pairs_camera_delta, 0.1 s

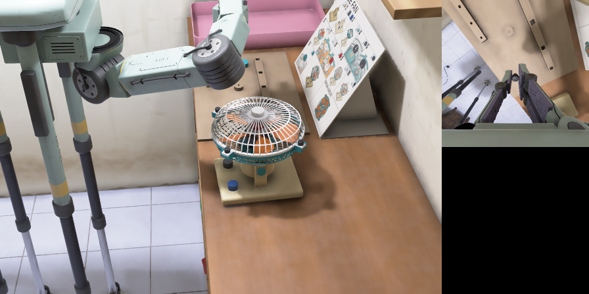R 30 -256 1888, 3 80 60, 89 25 -38, 12. Base. Camera 1084, -3 -81 -59

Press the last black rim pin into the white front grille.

position x=+27 y=+8 z=-55 rotation rx=-0.6 ry=-2.4 rz=-1.8 grip=-12 | base forward=+0 left=+0 turn_left=+0.0
